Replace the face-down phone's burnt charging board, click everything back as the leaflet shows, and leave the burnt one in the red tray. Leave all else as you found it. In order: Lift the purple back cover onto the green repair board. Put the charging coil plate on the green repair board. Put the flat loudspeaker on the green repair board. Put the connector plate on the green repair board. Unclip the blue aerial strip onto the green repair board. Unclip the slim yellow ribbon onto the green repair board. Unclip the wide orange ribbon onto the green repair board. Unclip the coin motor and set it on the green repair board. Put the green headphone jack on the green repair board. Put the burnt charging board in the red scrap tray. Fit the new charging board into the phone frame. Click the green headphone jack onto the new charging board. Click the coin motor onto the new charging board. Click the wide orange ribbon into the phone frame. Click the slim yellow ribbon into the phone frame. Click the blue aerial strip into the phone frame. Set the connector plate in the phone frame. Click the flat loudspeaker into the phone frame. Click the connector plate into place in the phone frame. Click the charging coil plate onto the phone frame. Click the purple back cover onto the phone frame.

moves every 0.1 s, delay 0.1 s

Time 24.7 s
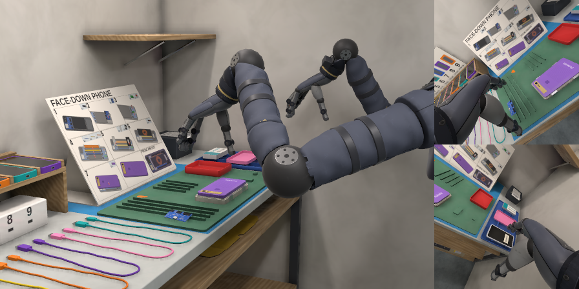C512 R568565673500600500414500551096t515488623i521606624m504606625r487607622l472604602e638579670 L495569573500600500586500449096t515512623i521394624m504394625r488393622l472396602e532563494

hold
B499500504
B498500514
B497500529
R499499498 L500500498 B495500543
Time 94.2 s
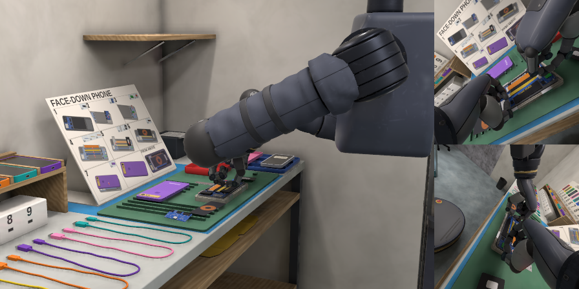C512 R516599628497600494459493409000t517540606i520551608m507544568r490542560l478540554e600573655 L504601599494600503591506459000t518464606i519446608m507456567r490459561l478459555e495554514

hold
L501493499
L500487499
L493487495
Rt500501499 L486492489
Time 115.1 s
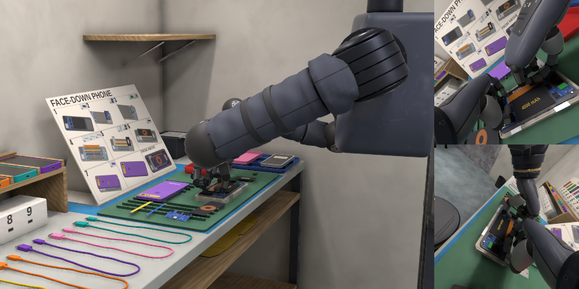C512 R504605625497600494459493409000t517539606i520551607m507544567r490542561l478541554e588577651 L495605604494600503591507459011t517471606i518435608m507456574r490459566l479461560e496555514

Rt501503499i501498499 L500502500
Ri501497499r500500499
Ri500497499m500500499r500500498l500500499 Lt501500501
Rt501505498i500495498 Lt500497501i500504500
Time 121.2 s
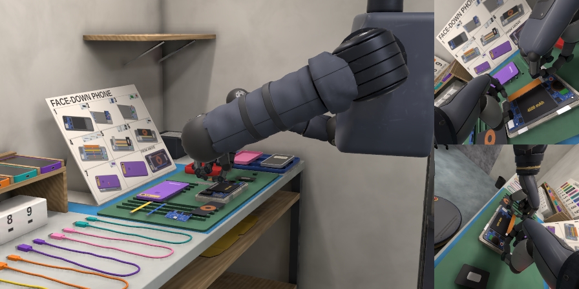C512 R507599632497600494459493409000t517540605i519551607m506544568r490542560l478541555e590573655 L494597603494600503591507459003t517466606i518440608m507456567r490458560l478460554e494551514

L474495485
L464499480e489492474
L459500477e489491471
L458500477e490491471
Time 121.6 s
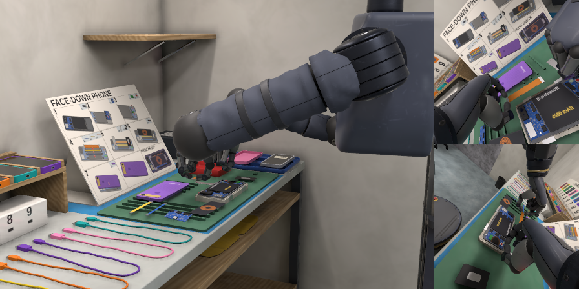C512 R507599632497600494459493409000t517540605i519551607m506544568r490542560l478541555e590573655 L480596595494600503591507459003t517466606i518440608m507456567r490458560l478460554e490548504

L458500477500499500500
L459500477
L459500477
L458500477
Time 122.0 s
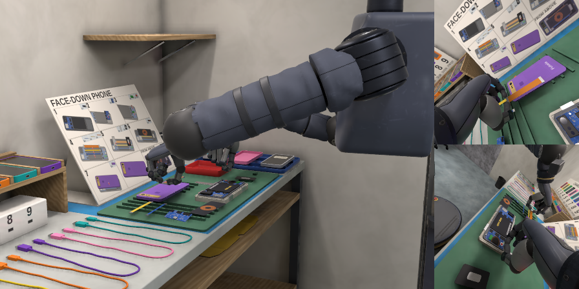C512 R507599632497600494459493409000t517540605i519551607m506544568r490542560l478541555e590573655 L463596586494600502591507460003t517466606i518440608m507456567r490458560l478460554e487545493

L459502477
L460506478e498494483
L462511479e499496486
L466515481
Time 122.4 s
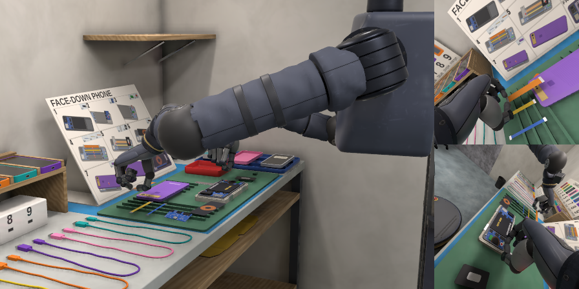C512 R507599632497600494459493409000t517540605i519551607m506544568r490542560l478541555e590573655 L447598578494600503591507460003t517466606i518440608m507456567r490458560l478460554e486544487

L476518486
L484516491
L493512496
L498509499
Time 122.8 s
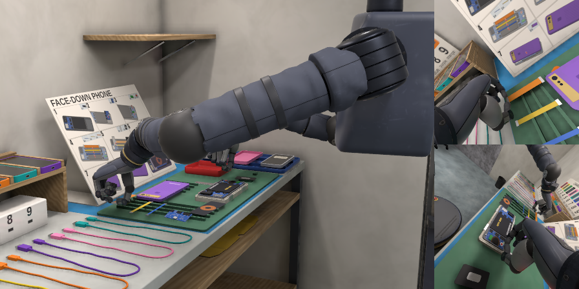C512 R507599632497600494459493409000t517540605i519551607m506544568r490542560l478541555e590573655 L438605572494600503591506460003t517466606i518440608m507456567r490458560l478460554e487545484

L501507500
L501506500
Rt501502499 L500504500
L500503500
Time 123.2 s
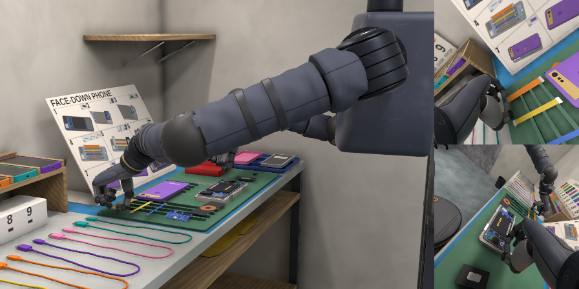C512 R507599632497600494459493409000t517540605i519551607m506544568r490542560l478541555e590573655 L438608572494600503591507460003t517466606i518440608m507456567r490458560l478460554e487547484

hold
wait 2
Lt500499499i500501499
Lt499500500i500501500
Lt500502500i500498500
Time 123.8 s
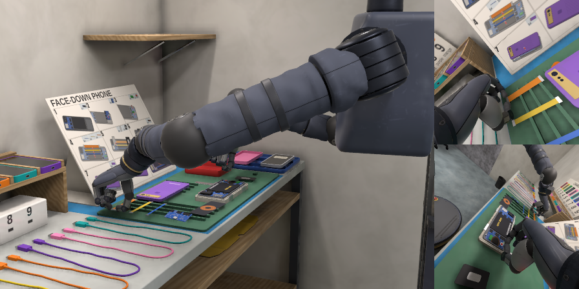C512 R507599632497600494459493409000t518540605i519551607m506544568r490542560l478541555e590573655 L438608572494600503591507460003t517466606i518440608m507456567r490458560l478460554e488547485

Lt500503500i500497500
Lt500505501i499495500m500500501r500500501l500500501
Lt500504500m500500504r500501503l501501502
Lm500500505r500502503l501501504
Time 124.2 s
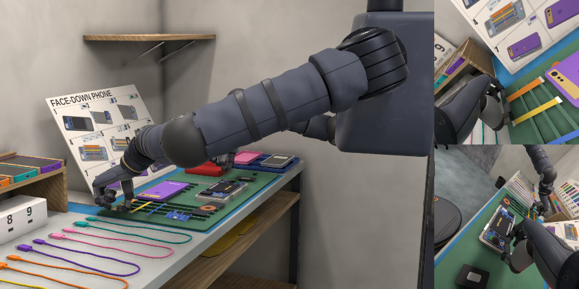C512 R507599632497600494459493409000t518540605i519551607m506544568r490542560l478541555e590573655 L438608572494600503591507460008t517469606i518437608m507456567r490458560l478460555e488547485

Lm500500505r500502503
Lr500501503
L500499500l500500501
L500498500m499500501l500500501
